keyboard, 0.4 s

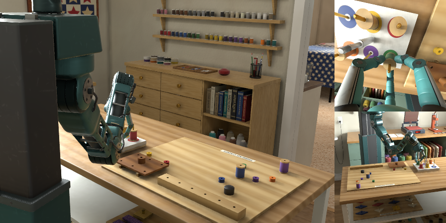R -181 497 1405, -1 100 9, 43 9 -90, 27, tips 0 -22 152, 18 10 152, -19 11 153. Base. Camera 1404, 1 27 96, 100 -2 0

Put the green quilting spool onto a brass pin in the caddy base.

> z8 thumb 0 -4 0 index 4 3 0 middle -4 3 0
